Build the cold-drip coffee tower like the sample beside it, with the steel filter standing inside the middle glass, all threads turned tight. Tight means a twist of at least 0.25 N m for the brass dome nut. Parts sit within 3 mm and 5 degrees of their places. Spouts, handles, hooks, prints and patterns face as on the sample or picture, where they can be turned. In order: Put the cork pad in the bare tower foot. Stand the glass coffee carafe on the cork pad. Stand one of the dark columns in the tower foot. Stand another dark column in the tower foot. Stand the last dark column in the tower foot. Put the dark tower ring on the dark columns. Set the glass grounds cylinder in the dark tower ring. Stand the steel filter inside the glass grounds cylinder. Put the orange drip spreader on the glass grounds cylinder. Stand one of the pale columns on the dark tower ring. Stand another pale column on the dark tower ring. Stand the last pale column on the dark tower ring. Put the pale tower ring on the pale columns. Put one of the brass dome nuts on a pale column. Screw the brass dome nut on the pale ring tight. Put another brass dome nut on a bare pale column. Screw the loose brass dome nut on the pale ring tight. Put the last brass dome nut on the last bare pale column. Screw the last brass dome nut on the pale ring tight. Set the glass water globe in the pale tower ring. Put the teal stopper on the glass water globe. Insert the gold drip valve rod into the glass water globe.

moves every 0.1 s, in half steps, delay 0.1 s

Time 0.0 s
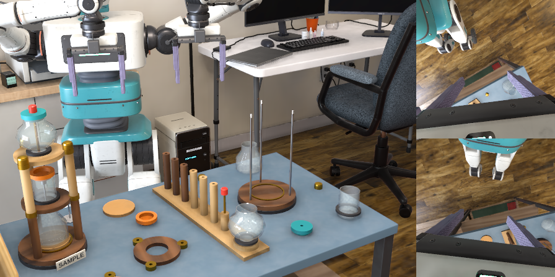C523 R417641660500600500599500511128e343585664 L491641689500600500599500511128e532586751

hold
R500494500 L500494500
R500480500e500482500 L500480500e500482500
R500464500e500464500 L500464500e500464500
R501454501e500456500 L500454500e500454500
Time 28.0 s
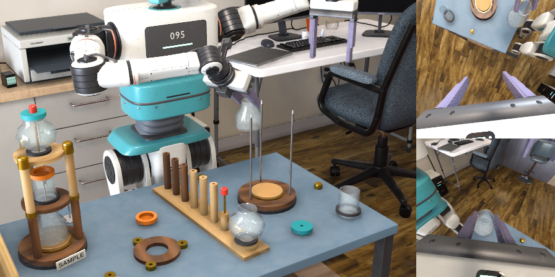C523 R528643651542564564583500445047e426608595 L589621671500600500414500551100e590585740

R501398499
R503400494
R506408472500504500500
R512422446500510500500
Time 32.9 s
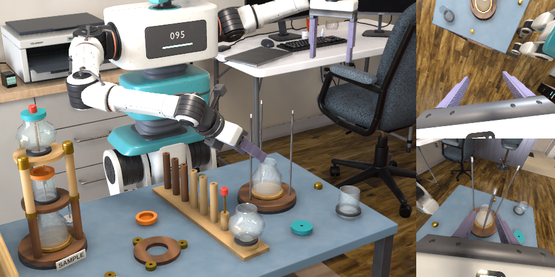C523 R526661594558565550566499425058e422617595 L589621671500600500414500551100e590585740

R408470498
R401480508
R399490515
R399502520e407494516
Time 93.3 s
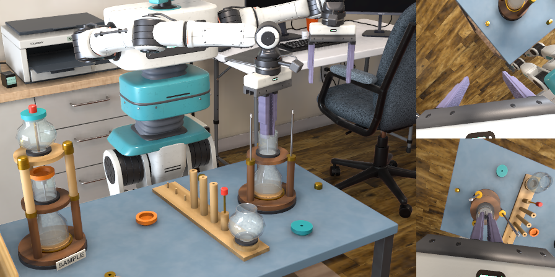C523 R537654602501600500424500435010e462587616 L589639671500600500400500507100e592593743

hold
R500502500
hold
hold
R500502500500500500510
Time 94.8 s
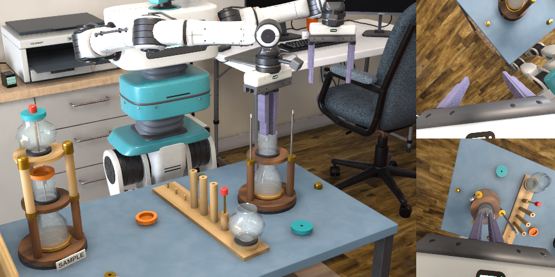C523 R537651602501600500424500435015e463586617 L589639671500600501400500507100e592593743

R473476512499504499500
R450496518497508497500e440466461
R429510522497510497500e417464455
R415518522497514497540
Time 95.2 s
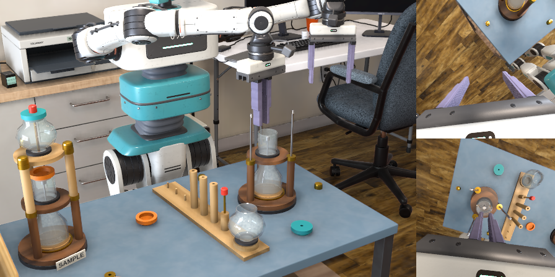C523 R531645605502600498422500437015e455580613 L590639671500600500400500507100e592593743

R408524518494516497540
R405530509494516497540
R405534501494514497540
R405536492496516499540
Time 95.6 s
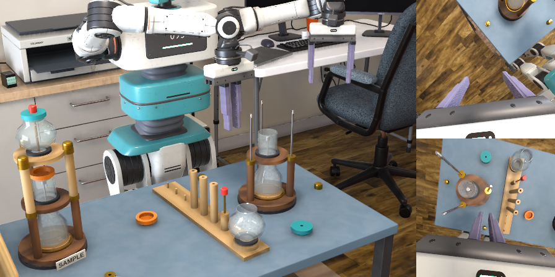C523 R511650608505600493416500446028e434574605 L589639671500600500400500507100e592593743

R408538484496516499536
R411540475494516497500
R414542469493516499500
R417544461493516499500e426512496
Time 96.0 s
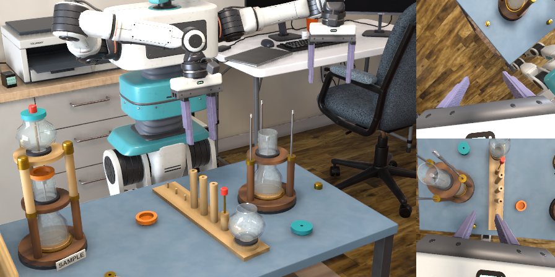C523 R491658604507599488410501457055e414575600 L589639671500600500400500507100e592593743

R423544453493516499500
R428546447493514499500
R433550443494514500500
R437552439494514500500
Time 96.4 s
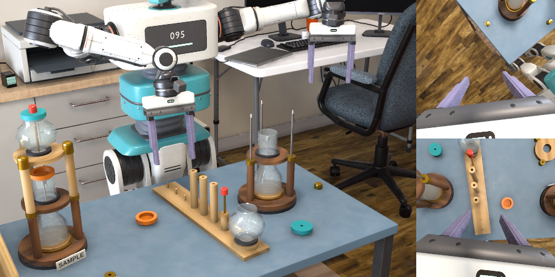C523 R474668594507598482405501468085e398579600 L589639671500600500400500507100e592593743

R443554436493514499500
R451556436493512499500e463544500
R461560443494510500500e477546497
R474558456496506501500
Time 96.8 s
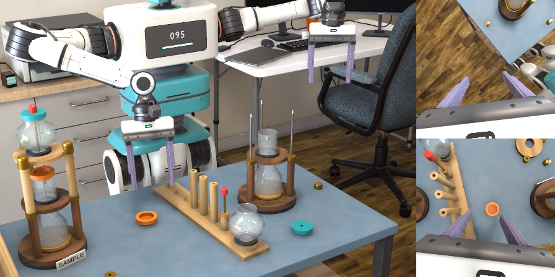C523 R461681581506597477402501478085e387588600 L589639671500600500400500507100e592593743

R489544477
R496526493
R500510500
R500502500500502500500
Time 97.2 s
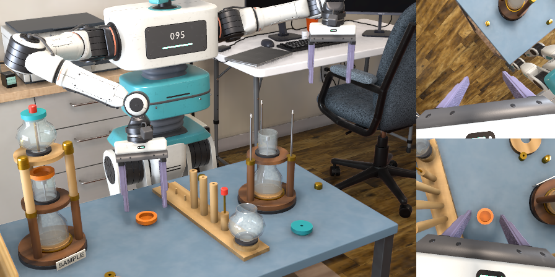C523 R457690574505597475402500481085e386594599 L589639671500600500400500507100e592593743

hold
hold
R501500501
hold
R500504500
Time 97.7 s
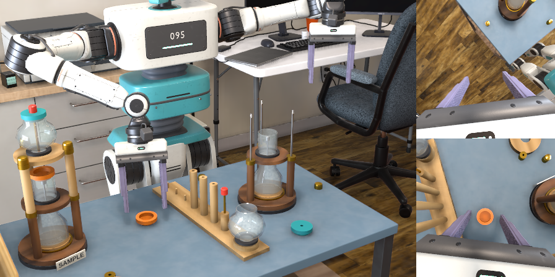C523 R457691574504597475402500481085e387594599 L589639671500600500400500507100e592593743

R500510500499500499500
R500520500e493522499
R499526499e497530497
R499528499
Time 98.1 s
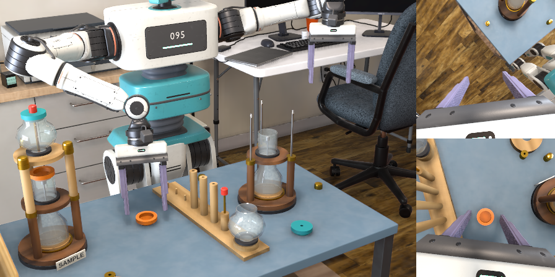C523 R458693575505597475402500481085e386596599 L589639671500600500400500507100e592593743

R500522500
R500514500
R500506500
hold
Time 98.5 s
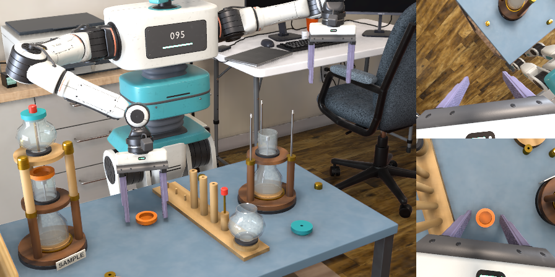C523 R457698574505597475402500481085e387600598 L589639671500600500400500507100e592593743

hold
R500500500500498500460
hold
hold
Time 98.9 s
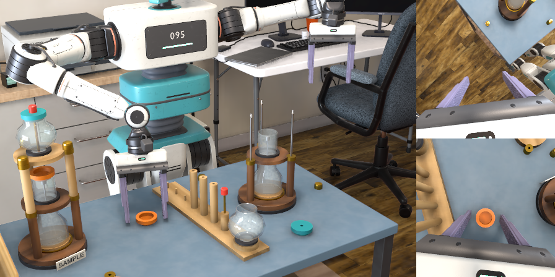C523 R457698574505597475402500481085e387600598 L589639671500600500400500507100e592593743

hold
hold
hold
hold
